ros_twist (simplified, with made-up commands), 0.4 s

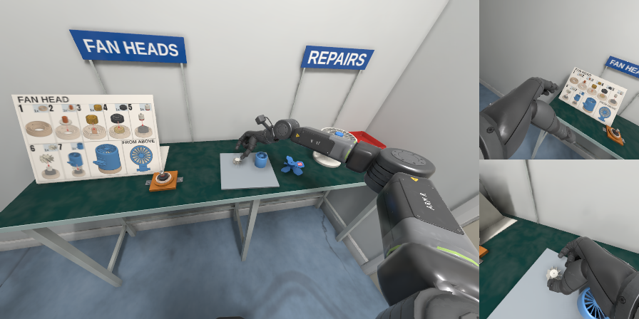R 642 -291 68, 5 57 -82, 100 -9 0, 35, tips 15 12 124, 15 81 126, 6 43 74, -10 40 66, -22 39 60. L 380 436 285, 58 -64 -50, -80 -56 -22, 96, tips 15 12 123, 21 -106 124, 4 -106 125, -13 -107 122, -28 -104 102. Base. Head -25 32. Camera 153 -37 481, 68 -35 -64, -41 -91 6

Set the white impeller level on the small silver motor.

right_twist: {linear: {x: 0.000, y: 0.021, z: -0.084}, angular: {x: 0.00, y: 0.00, z: 0.00}}
right_gripper: {position: 0.035}
right_thumb: {thumb_x: 0.000, thumb_y: 0.000, thumb_z: 0.000}
right_index: {index_x: 0.000, index_y: 0.000, index_z: 0.000}
right_middle: {middle_x: 0.000, middle_y: 0.000, middle_z: 0.000}
right_ring: {ring_x: 0.000, ring_y: 0.000, ring_z: 0.000}
right_little: {little_x: 0.000, little_y: 0.000, little_z: 0.000}
left_twist: {linear: {x: 0.000, y: 0.000, z: 0.000}, angular: {x: 0.00, y: 0.00, z: 0.00}}
left_gripper: {position: 0.096}
left_thumb: {thumb_x: 0.000, thumb_y: 0.000, thumb_z: 0.000}
left_index: {index_x: 0.000, index_y: 0.000, index_z: 0.000}
left_middle: {middle_x: 0.000, middle_y: 0.000, middle_z: 0.000}
left_ring: {ring_x: 0.000, ring_y: 0.000, ring_z: 0.000}
left_little: {little_x: 0.000, little_y: 0.000, little_z: 0.000}
cmd_vel: {linear: {x: 0.000, y: 0.000}, angular: {z: 0.000}}
head: {pan: 0.00, tilt: 0.00}
